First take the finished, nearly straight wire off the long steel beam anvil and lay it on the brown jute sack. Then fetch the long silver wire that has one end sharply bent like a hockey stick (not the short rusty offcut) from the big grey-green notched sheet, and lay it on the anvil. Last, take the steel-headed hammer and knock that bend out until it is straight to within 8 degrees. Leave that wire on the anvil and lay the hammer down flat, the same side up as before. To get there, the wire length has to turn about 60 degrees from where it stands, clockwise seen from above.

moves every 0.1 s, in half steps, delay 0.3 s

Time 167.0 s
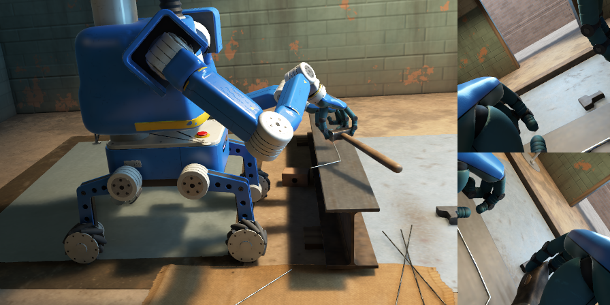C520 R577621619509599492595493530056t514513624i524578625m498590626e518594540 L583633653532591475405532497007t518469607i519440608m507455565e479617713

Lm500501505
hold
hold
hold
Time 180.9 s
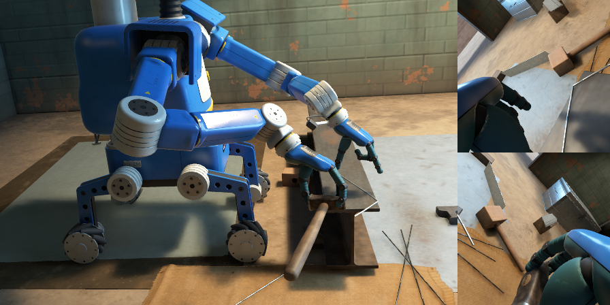C520 R546627512508598484588486455056t514513624i524578625m498590626e450566487 L581631568503600504413501550072t515512623i515394624m507456574e540584661

L503496485501540506500
L503494485501540506500
L503496485501540504500
L504496487501536504500
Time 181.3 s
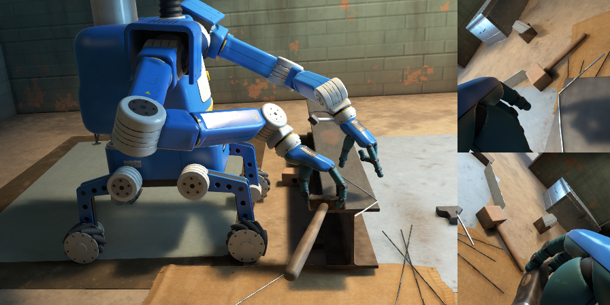C520 R546627512508598484588486455056t514513624i524578625m498590626e450566487 L582630565500600505430497572072t515512623i515394624m507456574e542580661

L502496489501530504500
L501498494501522504500
L499498496
L500498500
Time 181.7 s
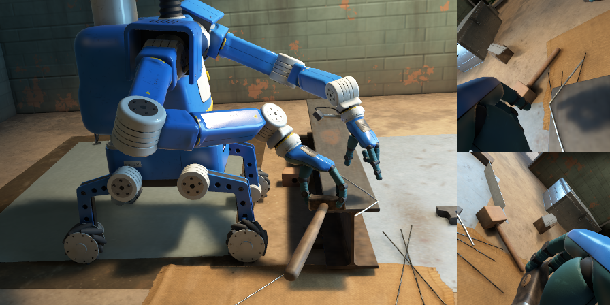C520 R546627512508598484588486455056t514513624i524578625m498590626e450566487 L583630562498600506451494587072t515512623i515394624m507456574e543577659

hold
hold
hold
hold
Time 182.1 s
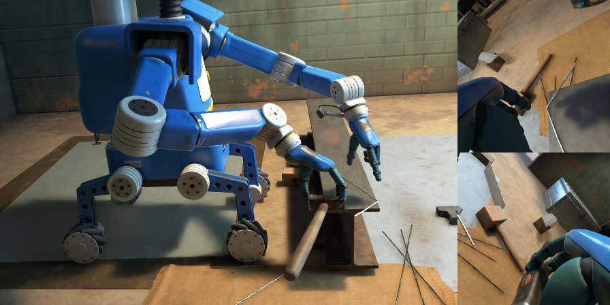C520 R546627512508598484588486455056t514513624i524578625m498590626e450566487 L583629561497600506457493590072t515512623i515394624m507456574e543575657

hold
L498500502
hold
L498500502
L498500502
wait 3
Lt500502499i501496499m499500504
Lt500510495i502488494m498492519
Lt500517490i504482489m497460539
Lt499520487i505482488m501427533
Lt497514489i502488489m503429516
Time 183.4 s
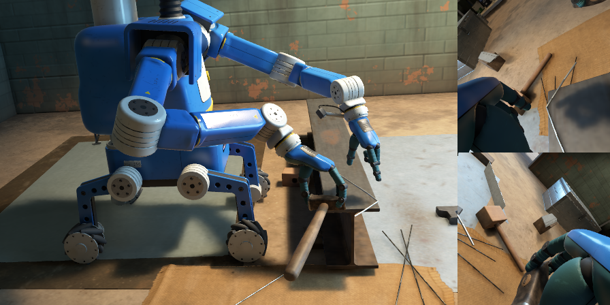C520 R546627512508598484588486455056t514513624i524578625m498590626e450566487 L583630561497600506457493590073t515513623i515393623m506456575e543576657

Lt500507493m499451495
Lt501503496m498477492
Li500499498
R498496502
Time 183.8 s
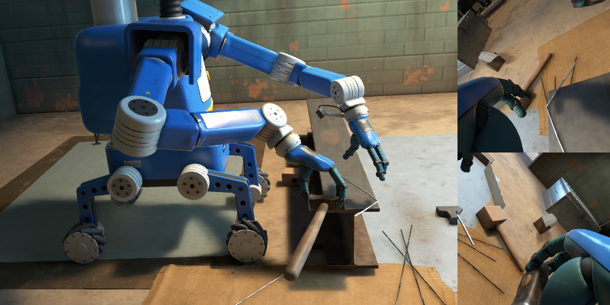C520 R546627512508598484588486455056t514513624i524578625m498590626e450566487 L583630561497600506457493590096t514533610i521374611m506393616e543576657

R503500516503498504500 L500508502501500504500
R509504535506498509500 L501518504502498512500
R518510564513500516500 L503534507504496520500
R522514585519500523500 L504544509505496526500
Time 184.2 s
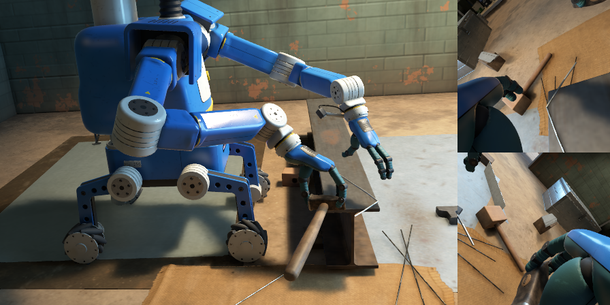C520 R546627512508598484588486455056t514513624i524578625m498590626e450566487 L583630561497600506457493590096t515536607i521371607m504370608e543576657

R525518591519500523500 L501548508504496524500
R526520583516498521500 L499546506503498518500
R527524558511500514500 L499544504
R529530533 L496544503
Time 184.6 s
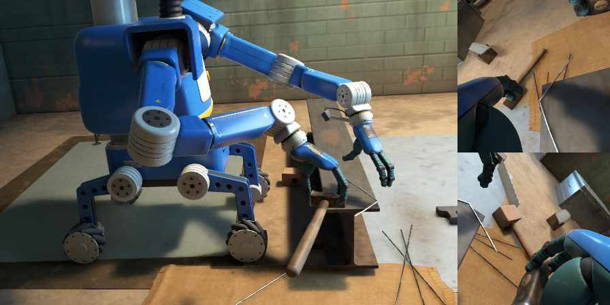C520 R549629523499600493589498455056t514513624i524578625m498590626e458574489 L583635562486599509457486589096t515536606i521370607m504370608e541576653

R527532515500500502500 L496540501e490504479
R524530508e519516513 L496538501e492498481
R515516503 L498524502
R506504501
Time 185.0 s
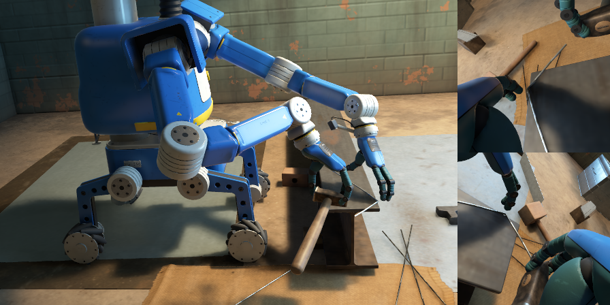C520 R554634535488599502589511455056t514513624i524578625m498590626e470584495 L583644563477597510457481588096t515536606i521370607m504370608e538578647

hold
hold
hold
hold
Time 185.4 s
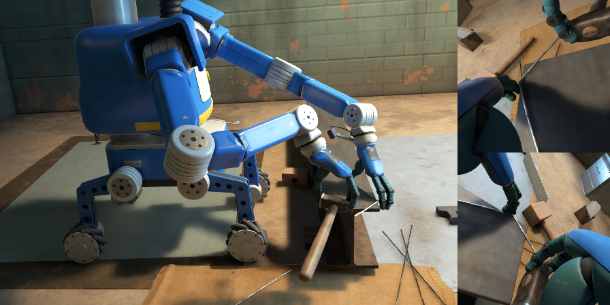C520 R557639536488599502589512456056t514513624i524578625m498590626e472586497 L583650563478597510457481588096t515536606i521370607m504370608e538578645

hold
hold
L498496502
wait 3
L498500500
L498504500
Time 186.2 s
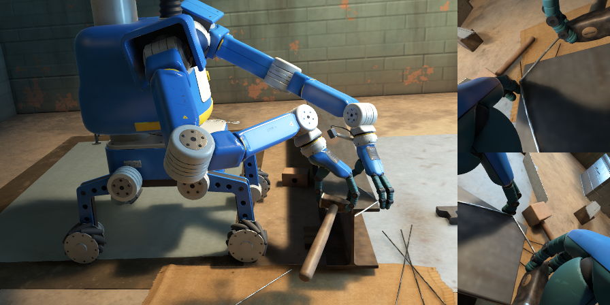C520 R557639536488599502589511456056t514513624i524578625m498590626e472586497 L583649563478597510457481588096t515536606i521370607m504370608e538578645

L496510501
L496514503
L498514502
L498514502
L498514502
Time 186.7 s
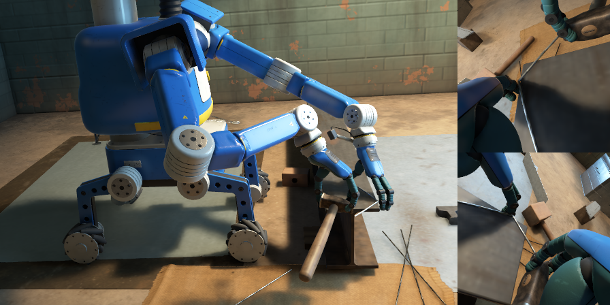C520 R557639536488599502589511456056t514513624i524578625m498590626e472586497 L583651563478597510457481588096t515536606i521370607m504370608e537578645

L496516503
L496516503
L496516503
L496516503t498498502
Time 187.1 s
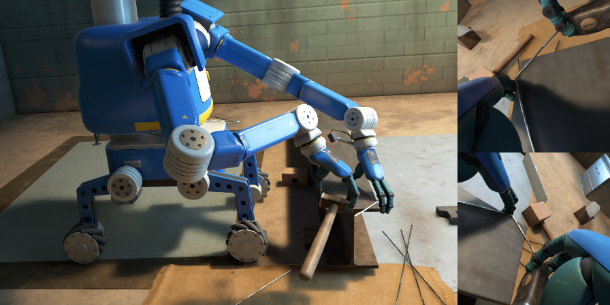C520 R557639536488599502589511456056t514513624i524578625m498590626e472586497 L583652563477597511457480588096t516537605i521370607m504370608e536578642

L496518503
hold
L498520502
Lt498497503
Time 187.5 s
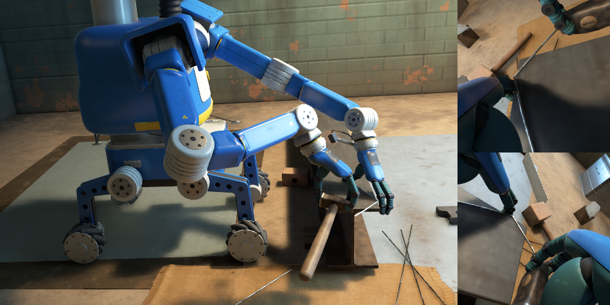C520 R557639536488599502589511456056t514513624i524578625m498590626e472586497 L583653563477597512458479588096t516537605i521370607m504370608e536578640

hold
L496520503t497497504
Lt497496504
hold
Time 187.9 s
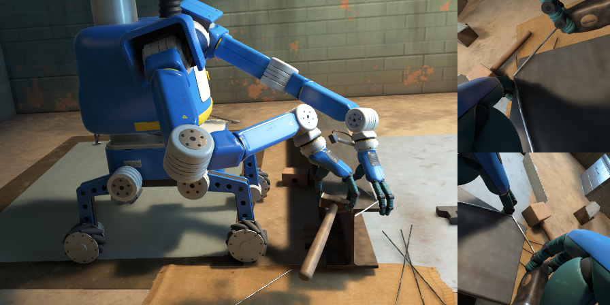C520 R557639536488599502589511456056t514513624i524578625m498590626e472586497 L583653563477596513457478588096t516538604i521370607m504370608e535577639

hold
R502506498 Lt496495505
R505512495
R509514492 L498522502
R511508492
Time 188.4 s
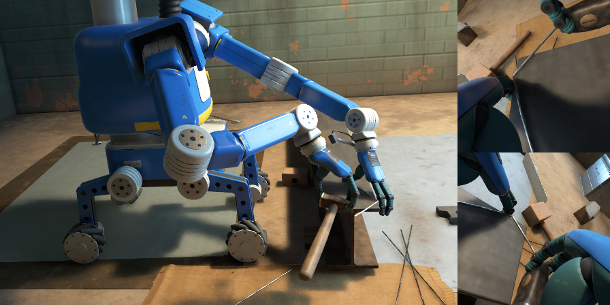C520 R557639536488599502589511456056t514513624i524578625m498590626e472586497 L583653563476596514458477588096t516538605i521370607m504370608e535577638

R514502489 Lt496494506
R517500484500498500500
R521498484500496500500
R521498484
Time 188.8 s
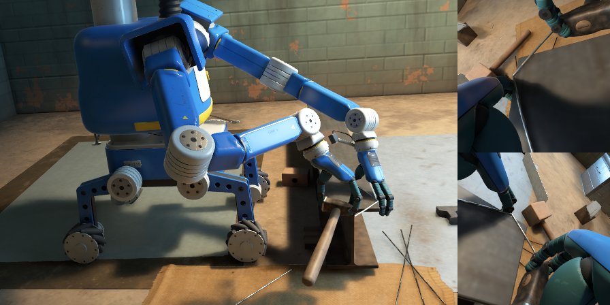C520 R559641534488599502589511456056t514513624i524578625m498590626e473587497 L583653563476596514458477588096t516538605i521370607m504370608e534577638

R522498486498498500500 Lt495494506
R520498486498498500500
R514498489 Li503501502
Lt494493506
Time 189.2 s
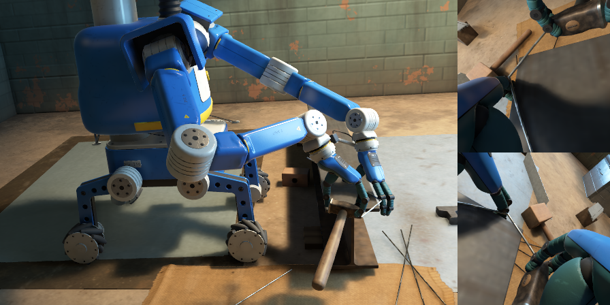C520 R562641532488599502590512458056t514513624i524578625m498590626e474586497 L583653563476596514457477587096t516538605i519369606m504370608e534577637

Li505503503
Lt493493505i506504503
Li506504503
R507498493496498499500 Lt492493506i506503503
R514498487495496497500 Lt492493506i506503503
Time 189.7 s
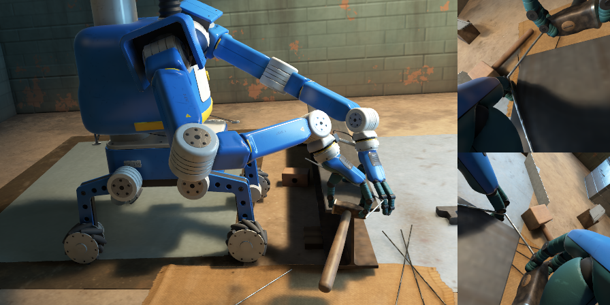C520 R564641531488599503590512459056t514512624i524578625m499589626e475586497 L583653563476596513456477587096t517538605i518369606m504370608e535577638

R521500482495494495500 Lt491493506i507503503
R525500481495494493500
R527498481495494493500 Lt490492506
R528498478495494493500 L488522502i508504504
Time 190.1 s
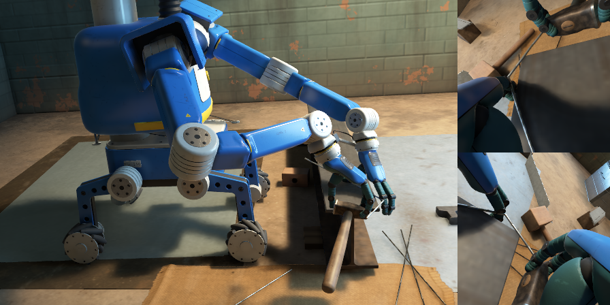C520 R565641530489599502591511461056t514512624i524577625m499589626e475586497 L584653563476596513455477586096t517538605i519369606m504370608e535577638

R529498480495494493500 Lt489492506
R522502488497494494500 L493520503491508496500t491492506i502501500
R521502492497494494500 L497522505i497498498
R522500490495494495500 Lt493492506
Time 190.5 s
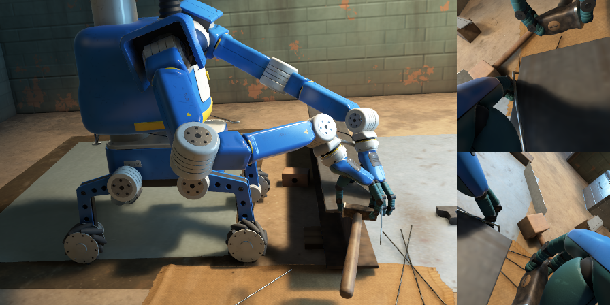C520 R570641526493600499593506465056t514512624i525577625m499589626e476585497 L583653562475596513455477586096t514537604i525372609m504370608e535577638

R517500493495494497500 Li496498498
R509498496
Li498499499
Lt494492507
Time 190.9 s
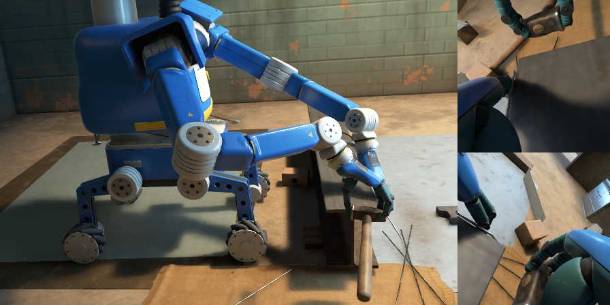C520 R574642524497600497595502469056t514512624i525578625m498589626e477585497 L583653562476596514456477587096t513537604i523371608m504370608e534577637

hold
Lt495492507
Li501501501
R500502502
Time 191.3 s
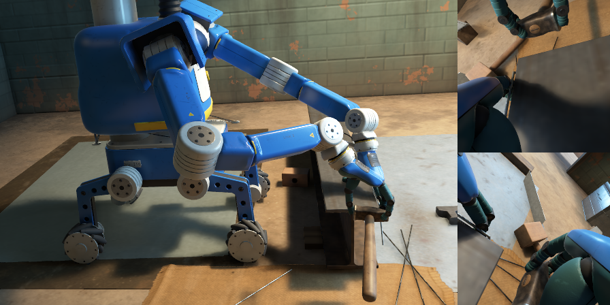C520 R575642524497600497595502470056t514512624i525577625m498589626e477585497 L583653562476596514457477587096t514537605i520370606m504370608e534577637

hold
Lt495492507
hold
hold
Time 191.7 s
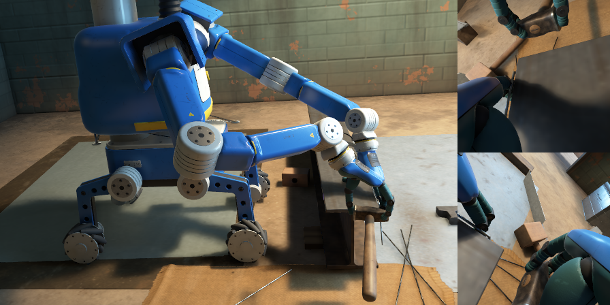C520 R575642524497600497595502470056t514512624i525577625m498589626e477585497 L583653562476596514457477587096t514537605i521370607m504370608e534577637

L497522505489502496500
L497522505489504496500t495492507
L495522505491506496500
L495522505491506496500t496492507e500512510
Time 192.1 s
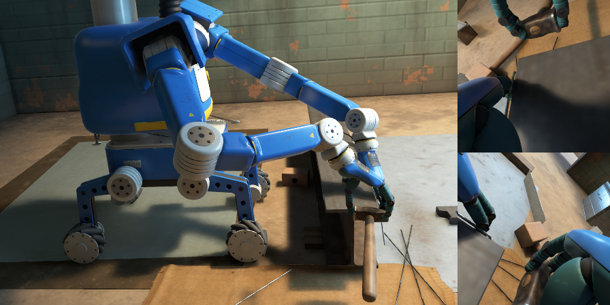C520 R575642524497600497595502470056t514512624i525577625m498589626e477585497 L583653562476596514457477587096t514537605i521370607m504370608e534577637

L494522503491506496500e500510510
L494522503489506496500i501500500e502514510
Le500518512
Lt495491507
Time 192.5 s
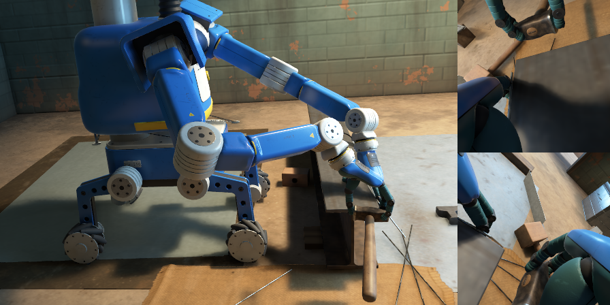C520 R575642524497600497595502470056t514512624i525577625m498589626e477585497 L582653562477596514459477588096t515537605i521370607m504370608e534576637

hold
hold
hold
hold
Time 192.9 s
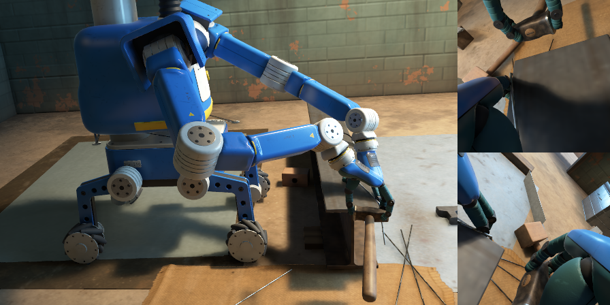C520 R575642524497600497595502470056t514512624i525577625m498589626e477585497 L582653562477596514461477589096t515537605i520370607m504370608e535575637

Li502501501
hold
hold
Li503501501
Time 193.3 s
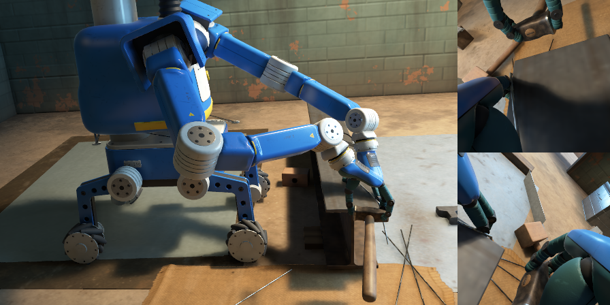C520 R575642524497600497595502470056t514512624i525577625m498589626e477585497 L582653562477596514461477589096t515537605i520370607m504370608e535575637

hold
hold
hold
hold
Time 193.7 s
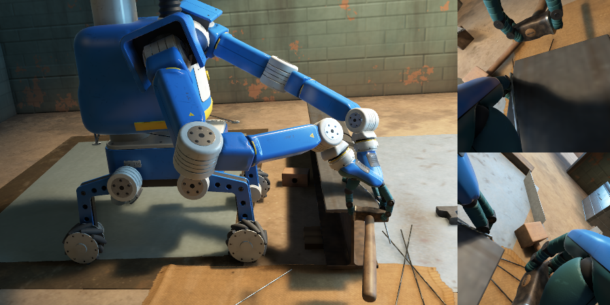C520 R575642524497600497595502470056t514512624i525577625m498589626e477585497 L582653562477596514461477589096t515537605i521370607m504370608e535575637

hold
hold
Lt495490507
hold
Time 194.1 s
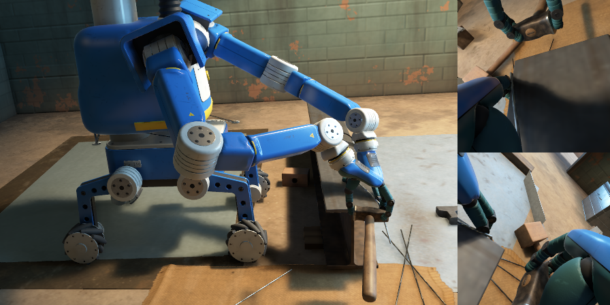C520 R575642524497600497595502470056t514512624i525577625m498589626e477585497 L582653562477596514460477589096t515537605i521370607m504370608e535575637

hold
hold
hold
hold
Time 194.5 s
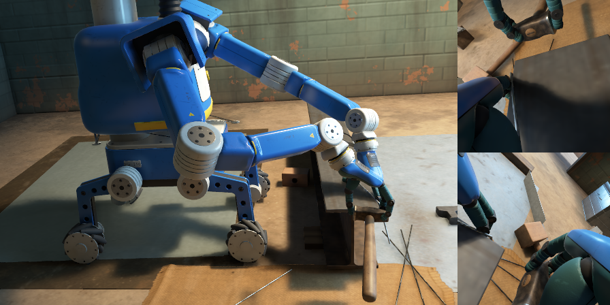C520 R575642524497600497595502470056t514512624i525577625m498589626e477585497 L582653562477596514460477589096t515537605i521370607m504370608e535575637

hold
R487500505 L501520506491498498500
R469498508 L504516509491492498500
R441498511500502502500 L504504509489492496500e520512543
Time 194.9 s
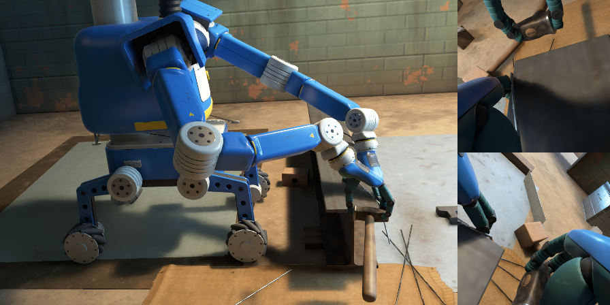C520 R575642524497600497595502470056t514512624i525577625m498589626e477585497 L582653562477596514460477589096t515537605i521370607m504370608e535575637

R422498517501504504500 L501488508489496496500i499500500e526508552
R404498520501506506500 L500468508e528498550
R399496523 L500450508493496495500t497493506e528492554
R394494522499504504500e434472482 L501440514495488493500t500498502i499499500
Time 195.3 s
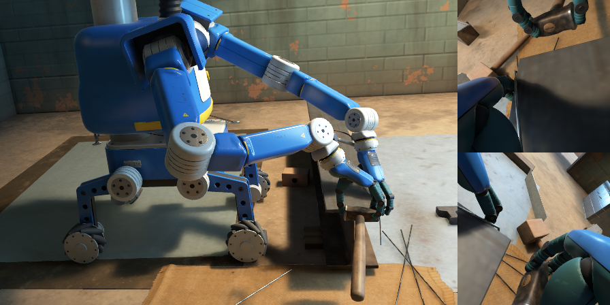C520 R568642526497600498595503469056t514512624i525578625m498589626e473584496 L583652563476596513456478587096t514536606i523371608m504370608e536575639

R394496522499504506500e436470484 L498442521497478493500t504506497
R400496521499506506500e441472487 L499452525497474493500t504508495
R410496519e446476492 L499458525497474493500t503507495
R428498516501504504500e456480494 L498468521497478493500
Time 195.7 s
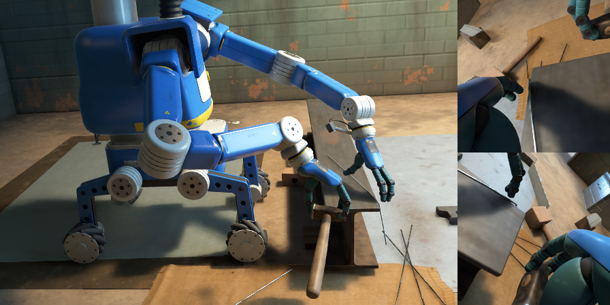C520 R548642530494600499594505466056t514512624i525578625m498589626e460581492 L583643564479597509451482585096t511529612i522370607m504370608e542573650

R449498512e473484497 L499478514497484494500
R472498505 L499490506500492498500
hold
L498500500
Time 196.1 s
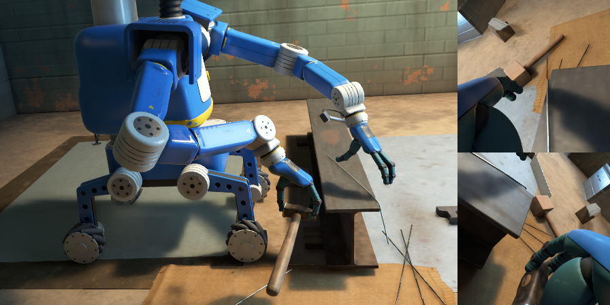C520 R532642533491600500593508464056t514512624i525578625m498589626e449575490 L583636568483598504437486576096t515536607i521370607m504370608e547569662

hold
hold
hold
hold
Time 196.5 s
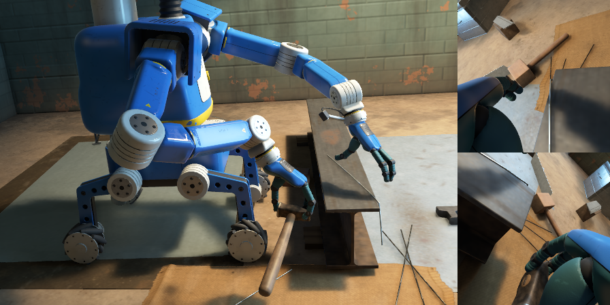C520 R529642534491600501593509463056t514512624i525578625m498589626e447574490 L583635569483599503435486575096t515536606i521370607m504370608e547568663

L500502502
hold
hold
hold
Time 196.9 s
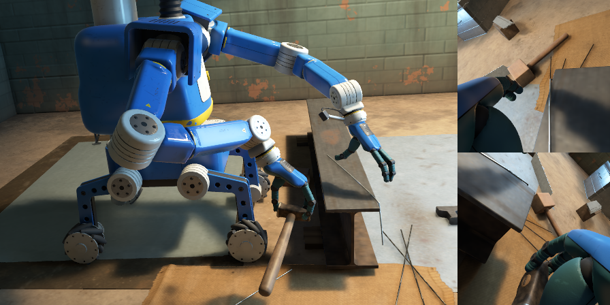C520 R529642534491600501593509463056t514512624i525578625m498589626e447574490 L583635569483599503435486575096t515536606i521370607m504370608e547568663

hold
Li499501500m500501500
Lt501496504i498506505m500514506
Lt504488510i496514511m500555503
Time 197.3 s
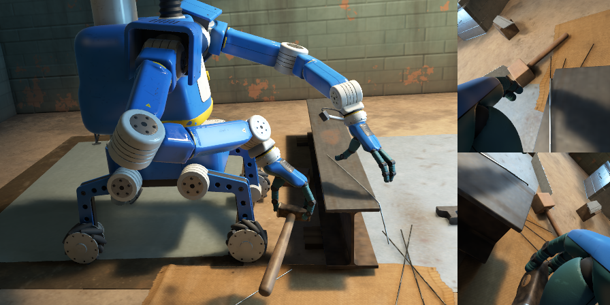C520 R529642534491600501593509463056t514512624i525578625m498589626e447574490 L583635569483599503435486575096t515536606i521370607m504370608e547568663

Lt500481514i495517512m501577480
Lt499481512i496519511m502565465
Lt499486507m502533464
hold
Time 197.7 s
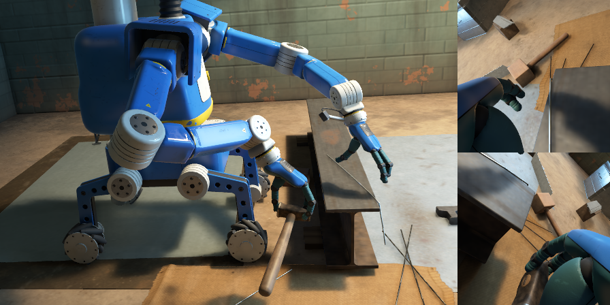C520 R529642534491600501593509463056t514512624i525578625m498589626e447574490 L583635569483599503435486575096t517529613i518379615m504407615e547568663

Lt500497501
hold
Lt499498501i500502501
L498500502500496498500t500484501i500518499
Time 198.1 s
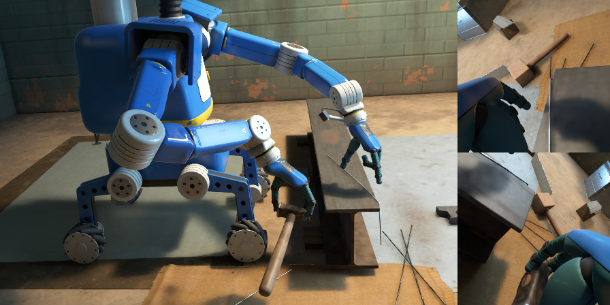C520 R529642534491600501593509463056t514512624i525578625m498589626e447574490 L583635569483599503435486575072t516512623i515394623m506456576e547568663

L499500504499490496500t500484500i500518498
L497498507499482494500t500487498i500514494
L498498509500474492500t500492493i501513484
L496498513500468490500t501489486i501511486
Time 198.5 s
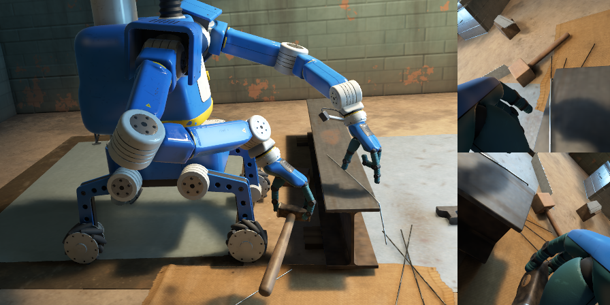C520 R529642534491600501593509463056t514512624i525578625m498589626e447574490 L583635569484599503434487574056t515503625i515406625m506457575e547568663

L497498515500464490500t501490485i501510490
L497498515500462488500t501489489i501509498
L497498515500462488500t500489495i501512500
L497498515500460488500t501491498i501510500e496506491
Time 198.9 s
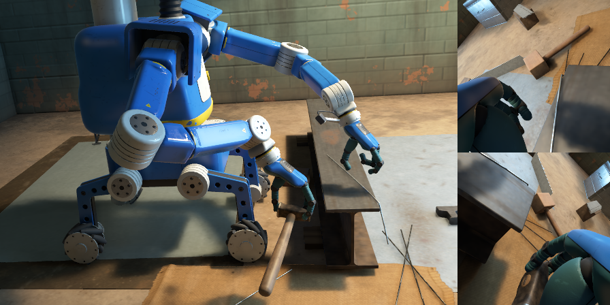C520 R529642534491600501593509463056t514512624i525578625m498589626e447574490 L583635571489599501421491561032t516487614i516424609m506457575e547568665

L497496515500460488500t501491500e497504486
L496496513500462488500t501493500
L496498513500462488500t500494500
L496498513502462487500t500503499i501504499m500500499
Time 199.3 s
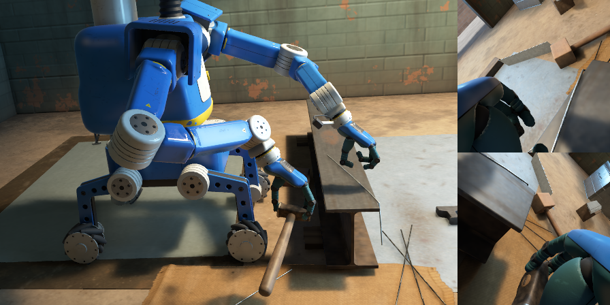C520 R529642534491600500593509463056t514512624i525578625m498589626e447574490 L583634573497600499407498538014t517476607i518436608m506457575e547570666

L496498513501462486500t500496497i502510496m500500497
L498498513502462487500t500500499i500502499m500499500
L496498513500464488500t501493498i501504498m500500499
L498504511500468490500t501499501i499494502m500500502
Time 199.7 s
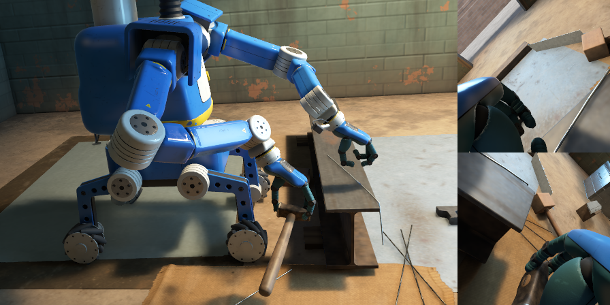C520 R529642534491600501593509463056t514512624i525578625m498589626e447574490 L583634576505600499401505513008t517471606i518439607m506457574e546572663

L498514509500478492500t500500501
L499524504501486496500
L498530502e491510485
L498532502e492510489
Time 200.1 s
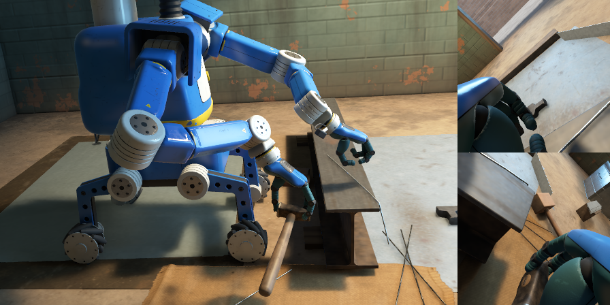C520 R529642534491600500593509463056t514512624i525578625m498589626e447574490 L583634578513599501401513490003t518467605i519441606m506457574e544574659

L498532502e492510491
L498524500
hold
hold
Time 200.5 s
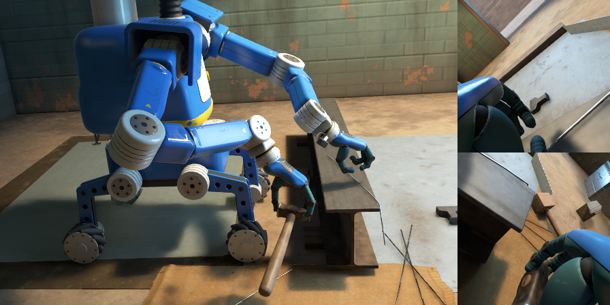C520 R529642534491600501593509463056t514512624i525578625m498589626e447574490 L583640579514599502402514486005t518468606i518438607m506457574e542576656

hold
hold
hold
hold
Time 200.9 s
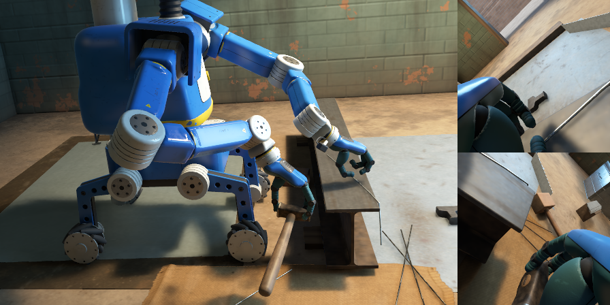C520 R529642534491600501593509463056t514512624i525578625m498589626e447574490 L583642578514599502402514486006t518468606i518438607m506457574e542578656

hold
L498508500
L498516500498498500500
L496522501
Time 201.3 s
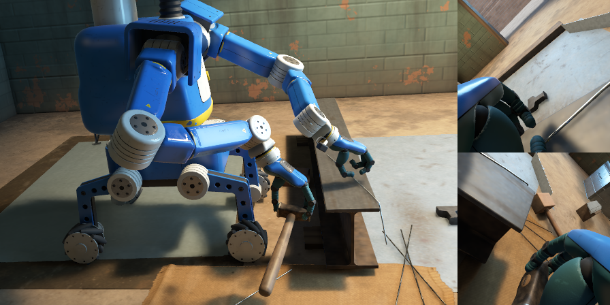C520 R529642534491600501593509463056t514512624i525578625m498589626e447574490 L583642578514599502402514486006t518468606i518438607m506457574e542578656

L496520503500498500500
L496514501
L498506500
hold
